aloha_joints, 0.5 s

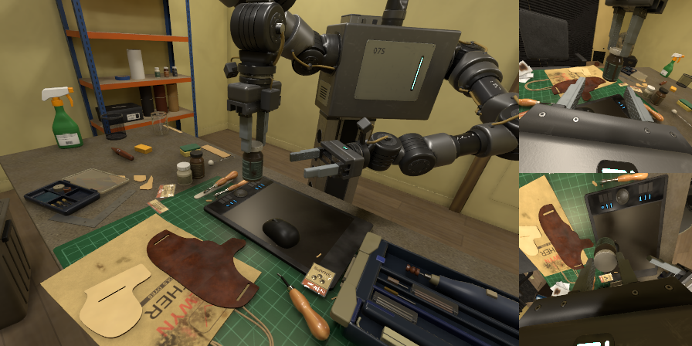R joints -34 126 32 117 -69 23 93, 430 -441 975, 0 0 -100, -75 67 0, 38. L joints 72 -9 -108 89 17 -20 -107, 425 -330 924, 20 -98 -9, -98 -20 0, 70. Torso joints 650. Camera 916 -478 1167, -87 9 -47, 8 100 5
[1.251, -0.156, -1.892, 1.554, 0.299, -0.356, -1.869, 0.64, -0.586, 2.204, 0.557, 2.040, -1.207, 0.402, 1.624, 0.35, 0.650]

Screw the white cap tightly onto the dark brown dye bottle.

[1.251, -0.152, -1.894, 1.558, 0.301, -0.354, -1.871, 0.64, -0.408, 2.087, 0.206, 1.811, -1.215, 0.394, 1.848, 0.00, 0.650]
